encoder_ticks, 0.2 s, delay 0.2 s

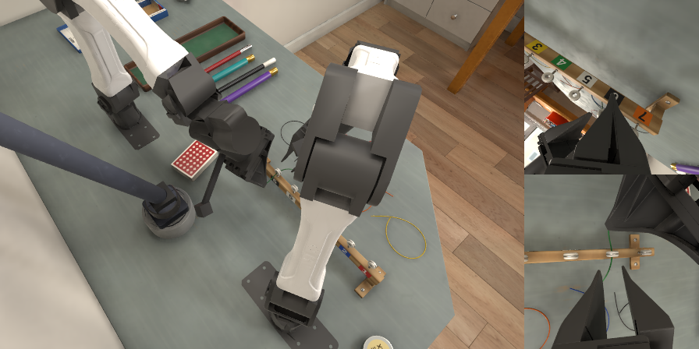R joints 29 19 99 75 62 12, 243 -100 88, -41 31 -86, -15 91 40, 26. L joints 79 7 116 27 116 80, 175 -90 66, 52 -35 -78, -3 90 -42, 0. Camera -31 -334 647, 33 39 -86, 76 -65 0
2374,2264,3177,2906,2755,2182,26,2944,2126,3373,2356,3372,2963,0

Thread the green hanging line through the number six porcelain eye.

2367,2180,3178,2849,2836,2240,26,2944,2129,3390,2369,3198,3018,0
